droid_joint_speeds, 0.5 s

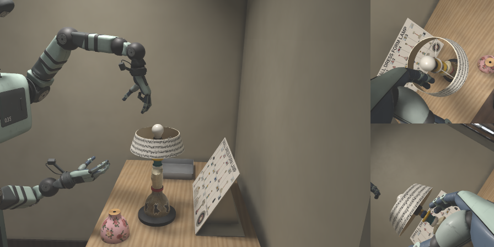R joints 37 22 73 96 -81 7 -48, 451 25 988, 43 82 38, 88 -47 2, 68, tips 13 -1 105, 20 80 105, 5 80 105, -9 34 56. L joints 143 -7 4 66 -6 -70 13, 558 125 1196, -51 0 -86, -86 -1 51, 75, tips 13 4 105, 20 -83 105, 5 -83 105, -8 -34 55. Torso joints 787. Base. Camera 933 -997 1457, -14 95 -27, 99 16 3

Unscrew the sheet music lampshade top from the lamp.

[0.01, 0.00, 0.01, -0.03, 0.02, 0.01, 0.03, 0.15, 0.000, 0.000, 0.000, 0.000, 0.000, 0.000, 0.000, 0.000, 0.000, 0.000, 0.000, 0.000, -0.04, 0.00, 0.00, -0.05, 0.00, -0.02, 0.00, 0.07, 0.000, 0.000, 0.000, 0.000, 0.000, 0.000, 0.000, 0.000, 0.000, 0.000, 0.000, 0.000, 0.000, 0.072, 0.000, -0.003]
